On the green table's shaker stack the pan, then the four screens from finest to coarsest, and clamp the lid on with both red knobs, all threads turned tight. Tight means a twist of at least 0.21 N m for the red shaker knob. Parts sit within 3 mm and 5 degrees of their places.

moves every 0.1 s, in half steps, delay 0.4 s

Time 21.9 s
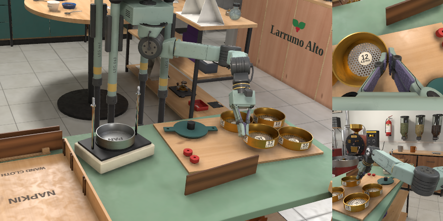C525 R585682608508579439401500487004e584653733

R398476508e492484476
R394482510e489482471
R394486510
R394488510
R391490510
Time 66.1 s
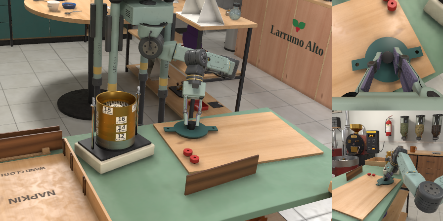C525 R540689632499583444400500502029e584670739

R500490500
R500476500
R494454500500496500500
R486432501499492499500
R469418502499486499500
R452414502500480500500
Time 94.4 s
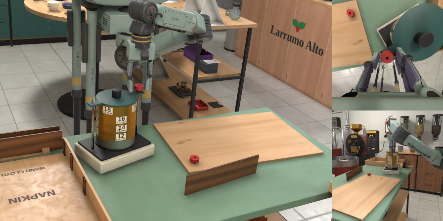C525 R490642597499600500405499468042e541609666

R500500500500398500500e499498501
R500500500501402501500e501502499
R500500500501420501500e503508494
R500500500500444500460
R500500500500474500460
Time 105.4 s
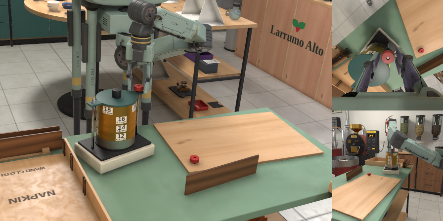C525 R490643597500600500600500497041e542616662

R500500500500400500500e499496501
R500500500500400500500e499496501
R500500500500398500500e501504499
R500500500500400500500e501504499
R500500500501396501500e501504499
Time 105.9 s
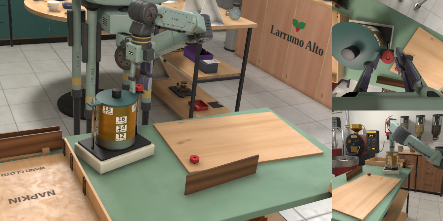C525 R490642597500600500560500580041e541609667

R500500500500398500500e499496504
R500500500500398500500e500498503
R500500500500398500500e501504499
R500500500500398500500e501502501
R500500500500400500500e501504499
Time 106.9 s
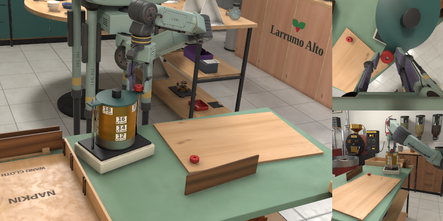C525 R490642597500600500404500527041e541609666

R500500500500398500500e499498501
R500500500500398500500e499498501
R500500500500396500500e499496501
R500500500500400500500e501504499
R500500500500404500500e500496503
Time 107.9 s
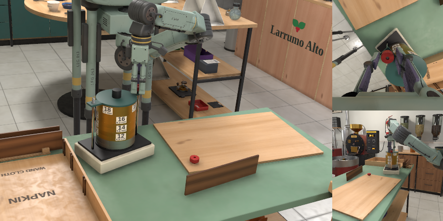C525 R490642597500600500506500400041e541609667

R500498500500540500500
R500500500500568500500
R500500500500592500500e509540475
R500500500500600500500
R499500499500602500500
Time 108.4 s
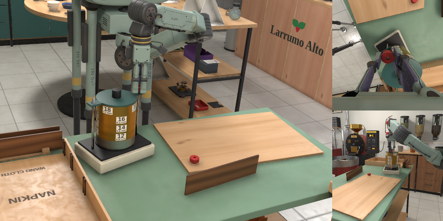C525 R490643597500600500513500401030e541608667

R499500499500602500500e501512490
R499500499500604500500
R499500499500604500500e500500500
R499500499500604500500e499498499
R499500499500602500500e499496501
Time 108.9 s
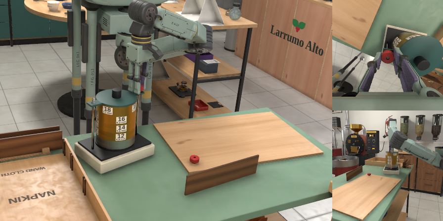C525 R490643597500600500432500427029e542617662

R499500499500604500500e499502499
R499500499500604500500e497496500
R499500499500602500500e499498499
R497500500500602500500e499496501
R497500500500604500500
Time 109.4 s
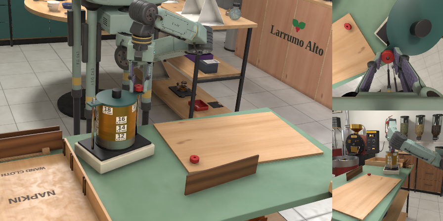C525 R490643597500600500401500517029e543618661

R497500500500602500500e500498500
R497500500500604500500e499490504
R497500500500602500500e497490506
R497500500500604500500e500500500
R497500500500604500500e502498504
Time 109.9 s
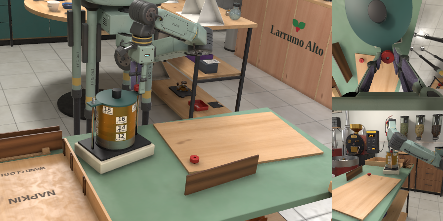C525 R490643597500600500459500591029e543619661

R497500500499602501500e500500500
R499500501499602501500e501500501
R499500501499600501500e501504499
R499500501499578501500e500496503
R499500501500558500500e500492506
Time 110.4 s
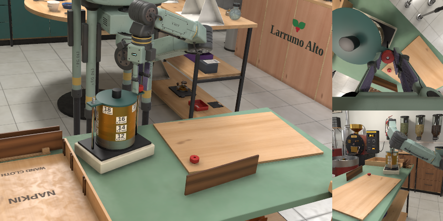C525 R490643597500600500553500585029e542617661

R500500500500532500500
hold
hold
R500500500500502500520
hold
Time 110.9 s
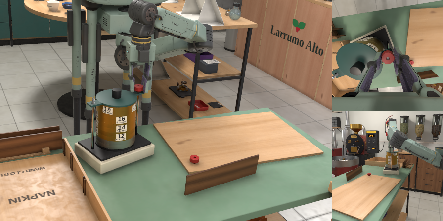C525 R490643597500600500596500529030e542617662

hold
hold
hold
hold
R500498500
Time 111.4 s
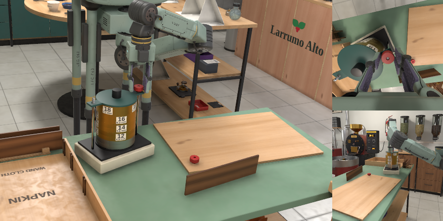C525 R490643597500600500596500527040e542617662

R500490500
R500480500500498500500
R504472493500482500500
R508466485500464500500
R517472478500448500500
R525482472499434499500
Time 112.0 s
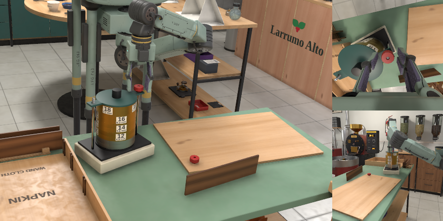C525 R490642597500600500596500526050e542617662

R535496464499428499500
R543508461500426500500
R550522459500428500500
R555532460499428499500
R558540466499426499500
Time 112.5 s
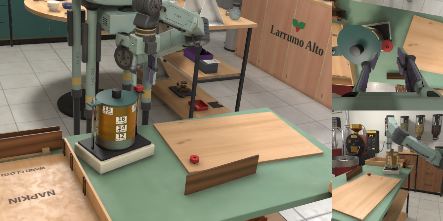C525 R494635593500600500579500561049e538610662

R558548471497424500500
R554554479497426500500
R549554485499428499500
R548558489500426500500
R548560492500426500500e522528509
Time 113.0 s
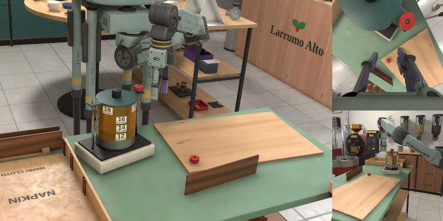C525 R508641582500600501520499598049e538610661

R546562493499424499500e525532509
R545562495499424499500
R542562495500426500500
R542560495499426501500
R542560495500426500500
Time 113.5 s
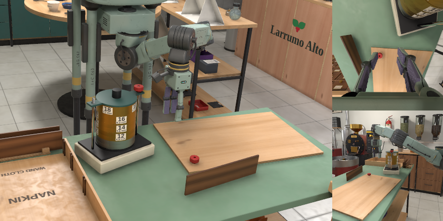C525 R522657578500600500451500587049e542615663

R541558496500430500500
R534548495499440499500
R528540496499450499500
R520526496499466499500
R513516498500480500500
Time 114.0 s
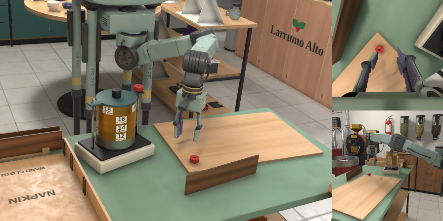C525 R534674576500600500406500533049e547621665

R506508500500490500500
hold
hold
hold
hold
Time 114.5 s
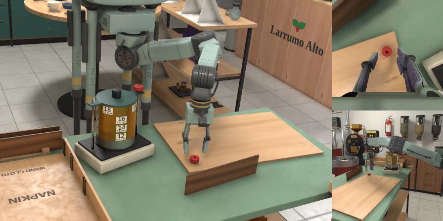C525 R540684575500600500400500493049e548624665

R500508500
R500518500
R500534503
R502544504
R503538503
R501524501
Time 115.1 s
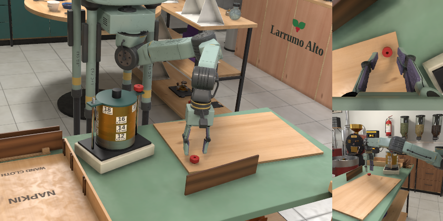C525 R541685575500600500400500492049e549625665

R499512501
hold
hold
R500498500500500500460
R500498500500500500460
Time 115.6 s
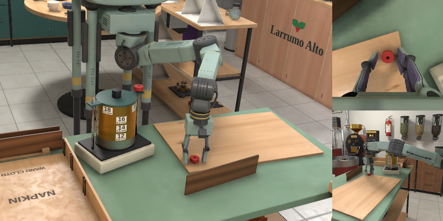C525 R541694576500600500400500491049e550629666

R500500500500500500460
R500500500500500500460
R500500500500500500465
hold
hold
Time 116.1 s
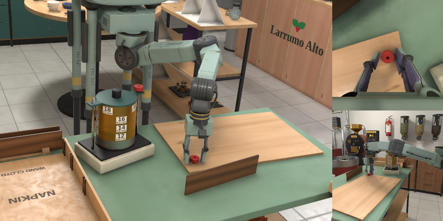C525 R541694576500600500400500491038e550629666

hold
hold
hold
R500490500
R499478499
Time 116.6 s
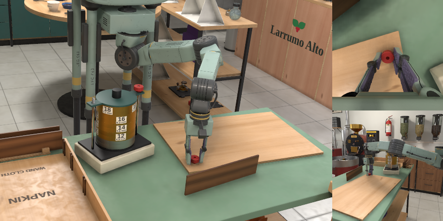C525 R541694576500600500400500491030e550629666

R493460496500494500500
R484444494500486500500
R464430486500472500500
R444426479501456501500e470480470
R431430472500448500500e466482464
R423436469500442500500
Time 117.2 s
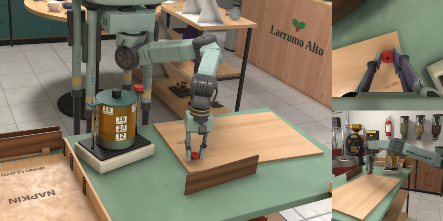C525 R540689575500600500401500490029e550627665

R419440467500442500500
R418446469500444500500e452490454
R416452468500444500500e449496454
R413458465501446501500
R409460466500448500500
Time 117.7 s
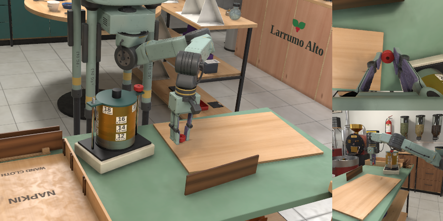C525 R525670569500600500413500450029e540619658

R406462467499448501500
R409464469500448500500
R409466472500446500500
R404464475499444499500
R407462481499444499500
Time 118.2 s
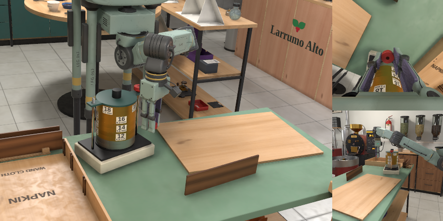C525 R501657560500600500450500413029e524615645

R407462489499444501500
R408460498499444501500
R419462516500450500500
R432468533500458500500
R453476546500470500500
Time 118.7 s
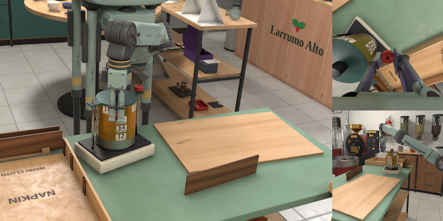C525 R475647553500600500500500400029e501612635

R472482552501480501500e538482521
R487490542501490501500e539494514
R497496527501496501500e526500507
R499500513
hold
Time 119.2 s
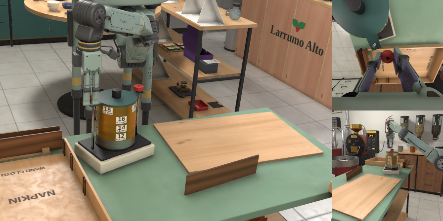C525 R454637559500600499542499409029e491606636

hold
R500500500
hold
hold
hold
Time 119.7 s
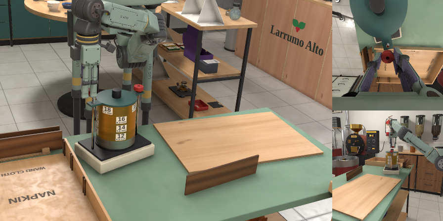C525 R453636566500600500547500412029e497605638

R509502505
R516504509
R520506510500504500500
R520510510501510499500
R513510506501520499500
R504508501500528500500
R501506499500530500500
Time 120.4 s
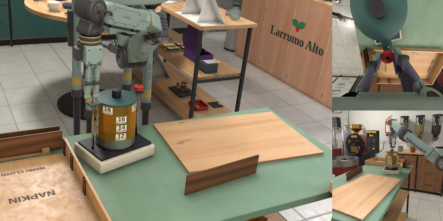C525 R455636567500600500546500411029e500605639

R500506500500530500500
R500510500500526500500
R500516500500520500500
R500514500500514500500
R500508500500510500500
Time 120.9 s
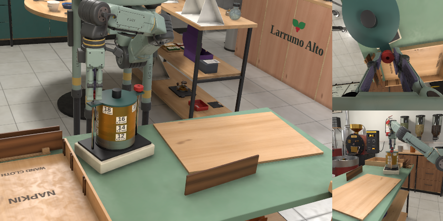C525 R457639568500600500525500403029e504606640

hold
hold
R500502500500520500500
R500502500500544500500
R501502499500572500500
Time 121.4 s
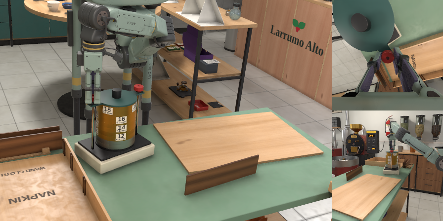C525 R457641568500600500510500401029e505607640

R501502499500594500500
R501502499500604500500
R501502499500604500500
R501502499500604500500
R501502499500604500500
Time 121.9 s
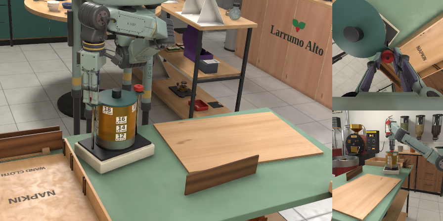C525 R457641568500600500469500405029e506609639

R501502499500602500500
R501502499500604500500
R501502499500606500500
R501502499500606500500
R500502500500604500500
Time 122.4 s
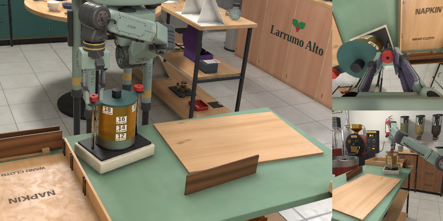C525 R457641568500600500404500473029e506613637

R499502499500602500500
R499502499500604500500
R500502500500604500500
R500502500500602500500
R500502500500604500500
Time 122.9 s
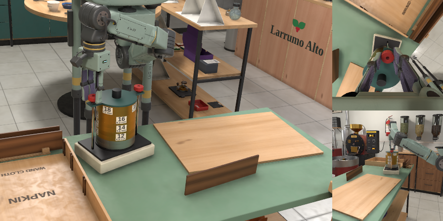C525 R457641568500600500425500567029e507616635

R500502500500602500500
R500502500500606500500
R499502501500604500500
R499502501500606500500
R499502501500606500500
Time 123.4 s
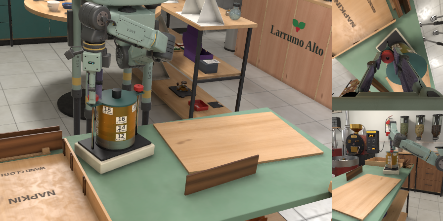C525 R457641568500600500515500599029e506619633

R500502500500602500500e503498503
R500502500500602500500
R500502500500602500500
R500502500500580500500e503500503
R501502501500556500500
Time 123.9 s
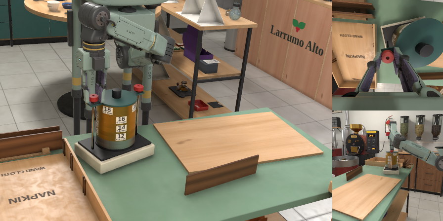C525 R457642568500600500591500542029e506621632

R501502501500530500500
hold
hold
R501502501500478500512
R501502501500454500500
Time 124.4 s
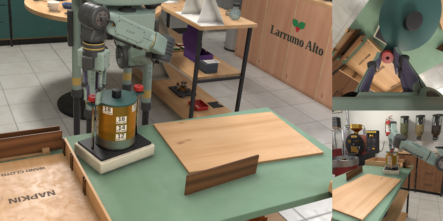C525 R457642568500600500595500470029e506620633

R500502500500426500500
R499500501500404500500
R500498500500394500500
R500500500499392501500
R499500499499394501500
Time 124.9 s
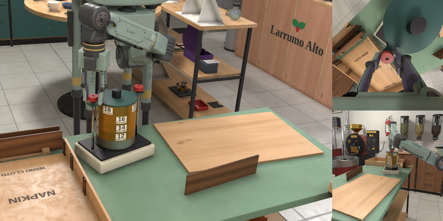C525 R457642568500600500600500492040e506620633

R500498500500392500500
R500498500500394500500
R500500500500392500500
R500500500500394500500
R500500500500390500500
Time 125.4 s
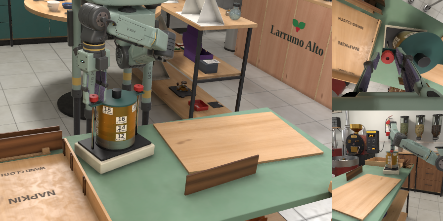C525 R457642568500600500560500580042e507617634

R500500500499392501500
R501500499499392501500
R501500501500394500500
R500500500500392500500
R500498500500392500500
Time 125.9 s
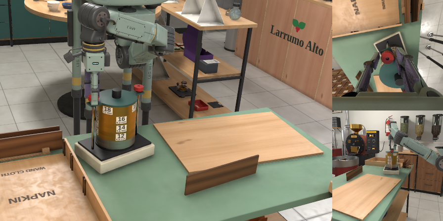C525 R457642568500600500462500592042e506614636

R500500500500392500500
R500500500500392500500
R500500500500392500500e500498500
R500498500500394500500
R500500500500394500500e500502500
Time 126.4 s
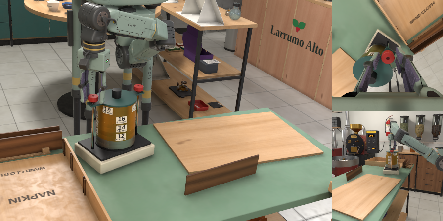C525 R457642568500600500401500515042e506610638

R500500500500390500500e501506499
R500500500500394500500
R500500500500394500500e501502499
R500500500500396500500
R500502500500416500500
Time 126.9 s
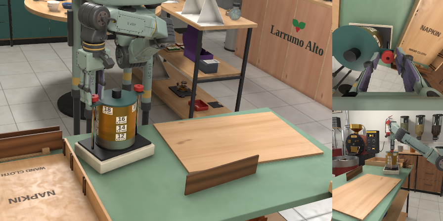C525 R457642568500600500436500423042e506608639

R500500500500442500460
R499498501500470500460
R500498500500496500460
R500500500500520500500
R500500500500540500500
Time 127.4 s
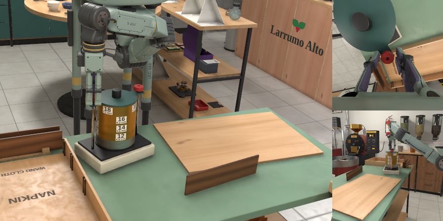C525 R457642568500600500520500402042e506608639

R500500500500566500500
R500500500500592500500
R500500500500600500500
R500500500500600500500
R500500500500602500500
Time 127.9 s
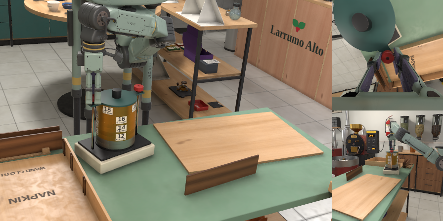C525 R457642568500600500506500400030e505607639

R500500500500600500500
R500500500500602500500e501522490
R500500500500600500500
R500500500500602500500
R500500500500602500500
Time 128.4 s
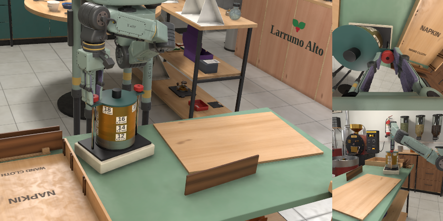C525 R457642568500600500422500437029e506611637

R500500500500602500500
R500500500500602500500
R500500500500600500500
R500500500500600500500
R500500500500602500500
